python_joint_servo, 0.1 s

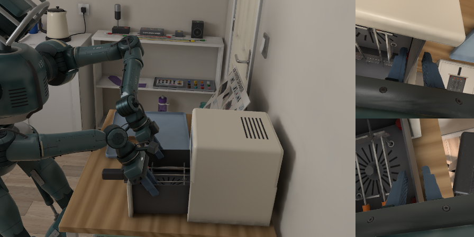R joints 85 24 -88 73 -110 58 -150, 659 -74 882, 51 23 -83, 41 -91 0, 26. L joints 108 20 -120 93 71 -70 103, 577 120 880, 51 22 -83, -41 91 -1, 26. Torso joints 313. Base. Camera 1090 -911 1587, -36 82 -44, 90 43 5
right.servo_j([1.482, 0.413, -1.535, 1.267, -1.924, 1.015, -2.626])
right.gripper.move(0.026)
left.servo_j([1.877, 0.343, -2.095, 1.617, 1.234, -1.215, 1.800])
left.gripper.move(0.026)
torso.move(0.313)
base.move(0.000, 0.000, 0.000)

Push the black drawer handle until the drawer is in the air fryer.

right.servo_j([1.493, 0.414, -1.530, 1.270, -1.916, 1.027, -2.629])
left.servo_j([1.893, 0.342, -2.098, 1.623, 1.248, -1.215, 1.799])
